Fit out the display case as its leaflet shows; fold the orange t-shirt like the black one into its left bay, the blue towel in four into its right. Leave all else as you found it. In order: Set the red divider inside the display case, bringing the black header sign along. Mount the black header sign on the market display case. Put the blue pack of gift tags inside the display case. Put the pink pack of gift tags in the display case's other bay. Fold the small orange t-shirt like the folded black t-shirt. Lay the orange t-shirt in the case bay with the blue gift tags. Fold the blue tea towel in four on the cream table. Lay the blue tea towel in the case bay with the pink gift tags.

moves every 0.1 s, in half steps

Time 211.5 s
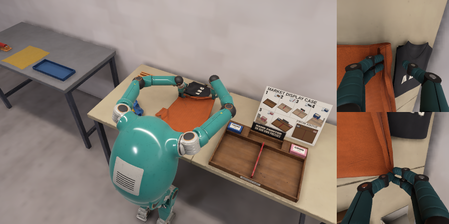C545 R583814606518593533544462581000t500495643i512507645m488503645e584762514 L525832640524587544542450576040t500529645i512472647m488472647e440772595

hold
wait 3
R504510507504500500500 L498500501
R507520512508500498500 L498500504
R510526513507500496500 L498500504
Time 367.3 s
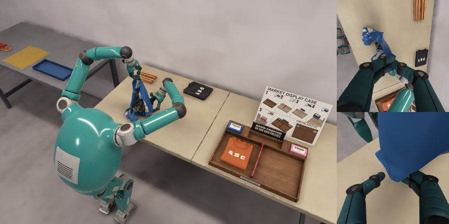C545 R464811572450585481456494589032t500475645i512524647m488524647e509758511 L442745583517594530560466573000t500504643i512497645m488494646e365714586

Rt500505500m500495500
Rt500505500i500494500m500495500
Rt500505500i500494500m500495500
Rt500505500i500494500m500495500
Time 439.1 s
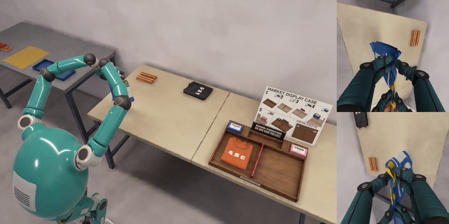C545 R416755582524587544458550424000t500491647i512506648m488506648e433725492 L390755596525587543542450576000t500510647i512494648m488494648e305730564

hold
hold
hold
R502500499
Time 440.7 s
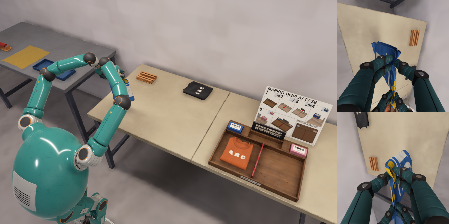C545 R416754582524587544458550424000t500491647i512506648m488506648e433724492 L390754596525586544542450575000t500510647i512494648m488494648e305729564

hold
hold
hold
hold
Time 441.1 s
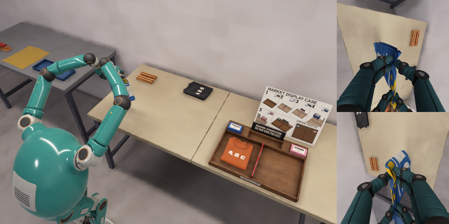C545 R416754582524587544458550424000t500491647i512506648m488506648e433724492 L390754596525586544542450575000t500510647i512494648m488494648e305729564

hold
hold
hold
hold
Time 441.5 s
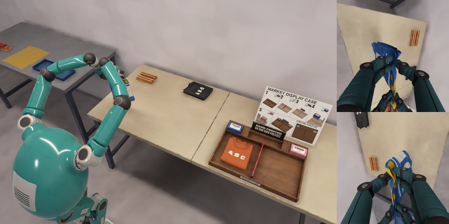C545 R416754582524587544458550424000t500491647i512506648m488506648e433724492 L390754596525586544542450575000t500510647i512494648m488494648e305729564

hold
hold
hold
hold
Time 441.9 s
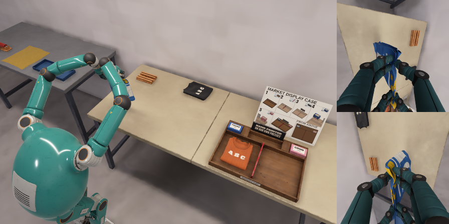C545 R416754582524587544458550424000t500491647i512506648m488506648e433724492 L390754596525586544542450575000t500510647i512494648m488494648e305729564

hold
hold
hold
hold
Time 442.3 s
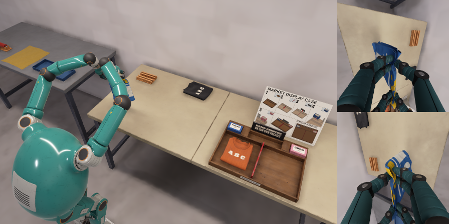C545 R416754582524587544458550424000t500491647i512506648m488506648e433724492 L390754596525586544542450575000t500510647i512494648m488494648e305729564

hold
hold
hold
hold
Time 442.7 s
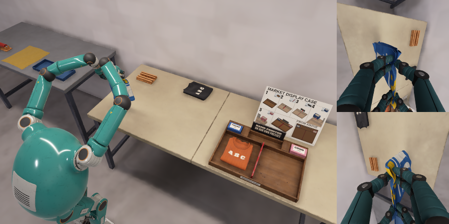C545 R416754582524587544458550424000t500491647i512506648m488506648e433724492 L390754596525586544542450575000t500510647i512494648m488494648e305729564

hold
hold
hold
hold
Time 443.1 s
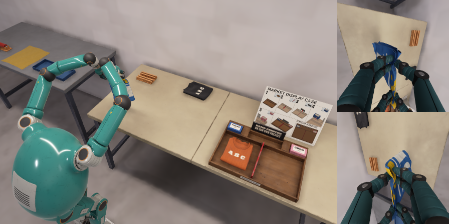C545 R416754582524587544458550424000t500491647i512506648m488506648e433724492 L390754596525586544542450575000t500510647i512494648m488494648e305729564

B500499500
B501497500
B501496500
B501494500
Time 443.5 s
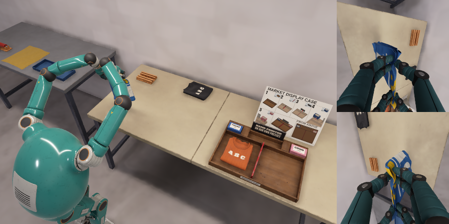C545 R417754582524587544458550424000t500491647i512506648m488506648e434724492 L391754596525586544542450575000t500510647i512494648m488494648e306729564

B500493500
B500492500
B501491500
B501490500
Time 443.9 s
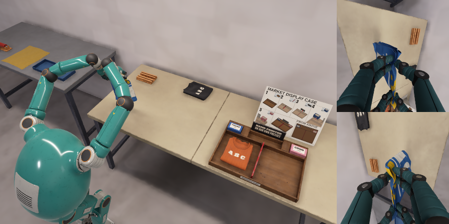C545 R421754580524587544458550424000t500491647i512506648m488506648e437724491 L394754594525586544542450575000t500510647i512494648m488494648e310729562

B501489500
B501488500
B501486500
B501485500
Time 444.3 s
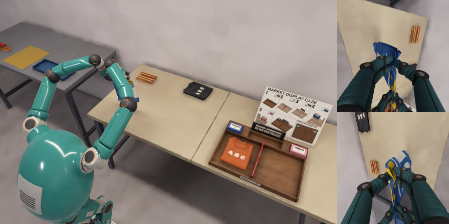C545 R426754578524587544458550424000t500491647i512506648m488506648e441724488 L399754592525586544542450575000t500510647i512494648m488494648e314729560

B502484500
B502483500
B502481500
B502480500
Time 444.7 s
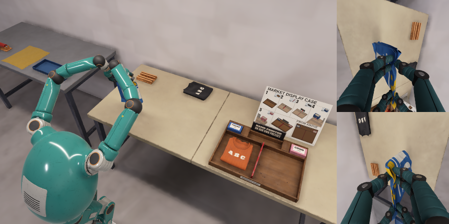C545 R433754575524587544458550424000t500491647i512506648m488506648e448724485 L406754589525586544542450575000t500510647i512494648m488494648e321729557

B502479500
B502478500
B502477500
B502476500
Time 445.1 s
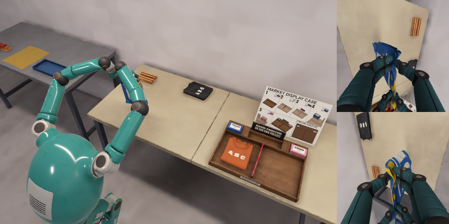C545 R442754571524587544458550424000t500491647i512506648m488506648e457724482 L415754585525586544542450575000t500510647i512494648m488494648e330729553

B502475499
B502474499
B502473500
B503472500
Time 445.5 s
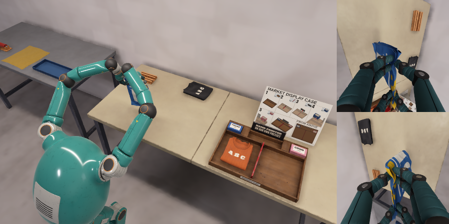C545 R451754566524587544458550424000t500491647i512506648m488506648e467724477 L425754581525586544542450575000t500510647i512494648m488494648e340729548

B503472500
B503471500
B502469500
B502468500
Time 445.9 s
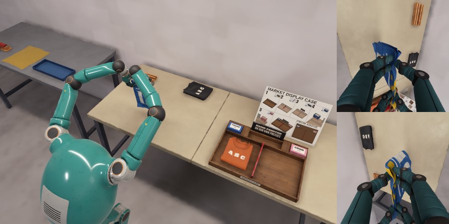C545 R463754561524587544458550424000t500491647i512506648m488506648e479724471 L436755576525586544542450575000t500510647i512494648m488494648e352729543

B503468500
B503467500
B503466500
B503465500
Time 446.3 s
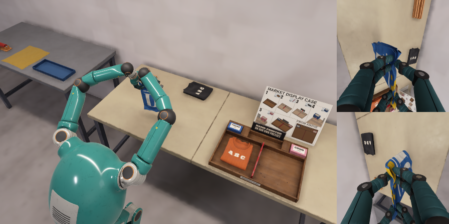C545 R478754554524587544458550424000t500491647i512506648m488506648e492724465 L451755569525586544542450575000t500510647i512494648m488494648e365729537

B504465500
B504464500
B503464500
B503463499
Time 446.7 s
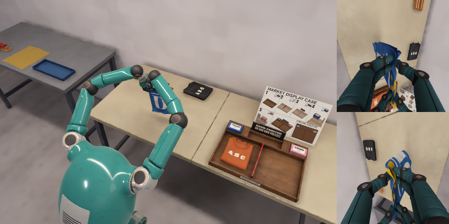C545 R492754548524587544458550424000t500491647i512506648m488506648e507724459 L466755562525586544542450575000t500510647i512494648m488494648e380729531

B503462499
B503462500
B504461500
B504461500
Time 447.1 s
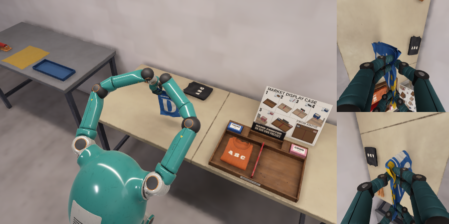C545 R508754541524587544458550424000t500491647i512506648m488506648e522724452 L481754555525586544542450575000t500510647i512494648m488494648e395729524

B504461500
B503460500
B503460500
B504459500
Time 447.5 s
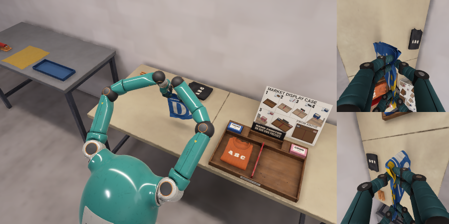C545 R524754533524587544458550424000t500491647i512506648m488506648e538724445 L497754548525586544542450575000t500510647i512494648m488494648e411729517

B504459500
B504459500
B503459499
B503459499
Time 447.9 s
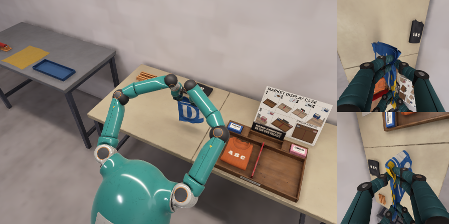C545 R540754526524587544458550424000t500491647i512506648m488506648e554724437 L514754541525586543543450575000t500510647i512494648m488494648e428729509

B504459500
B504458500
B504458500
B504459500
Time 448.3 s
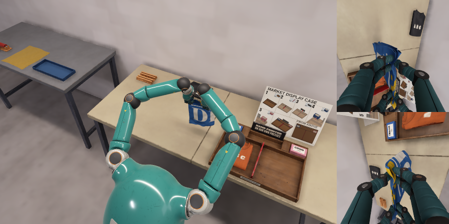C545 R555754520524587544458550424000t500491647i512506648m488506648e571724430 L529755534525586543543450575000t500510647i512494648m488494648e444729502

B504459500
B504458500
B504458500
B503459500
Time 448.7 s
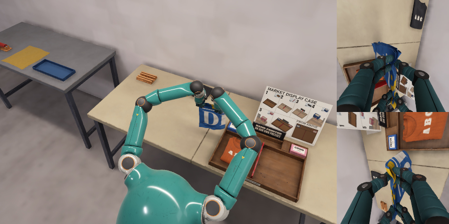C545 R574754511524587544458550424000t500491647i512506648m488506648e588724422 L547754526525586544543450575000t500510647i512494648m488494648e461729495

B503460500
B504460500
B504459499
B504459499
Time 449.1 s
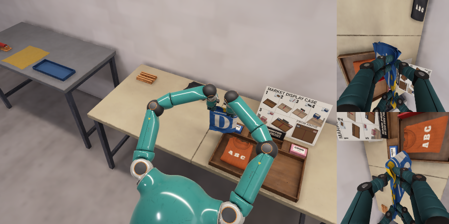C545 R590754504524587544458550424000t500491647i512506648m488506648e604724415 L564755518525586543543450575000t500510647i512494648m488494648e477729487

B503460500
B503461500
B503461500
B504462500
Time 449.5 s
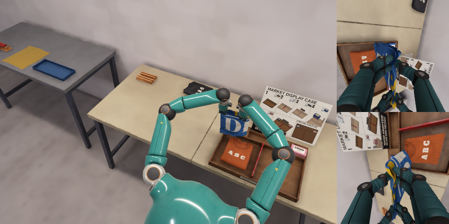C545 R606754496524587544458550424000t500491647i512506648m488506648e620724408 L579754511525586544543450575000t500510647i512494648m488494648e493729480

B504462500
B503463500
B503463500
B503464500
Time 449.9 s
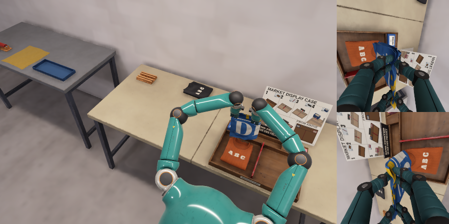C545 R620754490524587544458550424000t500491647i512506648m488506648e635724401 L594754504525586544543450575000t500510647i512494648m488494648e508729473

B503464500
B503465500
B504466500
B503467499
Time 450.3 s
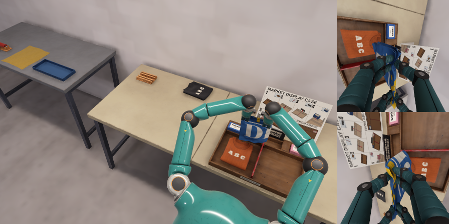C545 R633754484524587544458550424000t500491647i512506648m488506648e649724394 L606754499525586544543450575000t500510647i512494648m488494648e522729467

B503467499
B503468500
B503469500
B503470500
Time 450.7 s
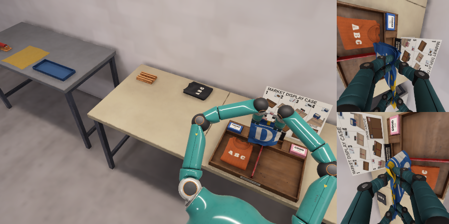C545 R646754478524587544458550424000t500491647i512506648m488506648e661724389 L619754493525586543543450575000t500510647i512494648m488494648e535729461

B503471500
B502471500
B502472500
B502473500
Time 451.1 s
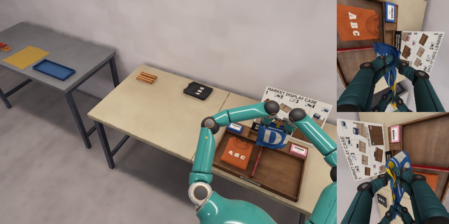C545 R659754472524587544458550424000t500491647i512506648m488506648e673724383 L632754487525586544543450575000t500510647i512494648m488494648e546729456

B502475500
B502476500
B503477500
B502477500
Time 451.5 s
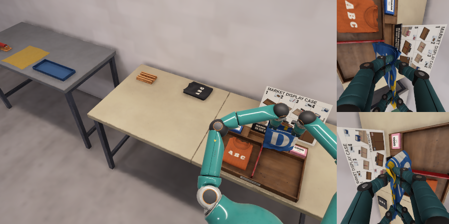C545 R668754468525587544458550424000t500491647i512506648m488506648e683724379 L642754483525586543543450575000t500510647i512494648m488494648e556729451

B502478500
B502480500
B502481500
B501482500
